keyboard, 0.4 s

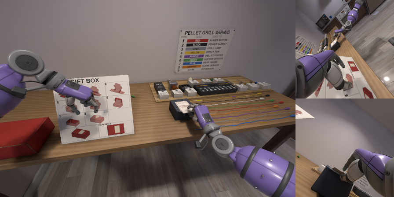R 223 383 446, -17 50 85, -10 -87 49, 3, tips 15 34 125, 15 60 126, 6 44 74, -10 41 66. L -250 294 337, -7 99 12, -98 -5 -19, 34, tips 15 -13 125, 15 -80 125, 6 -44 75, -10 -40 66. Base. Head 6 34. Camera 471, 0 56 83, 100 0 0

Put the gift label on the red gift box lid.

R> d1 s2 x3 thumb 0 6 0 index 1 -6 0 L> x1
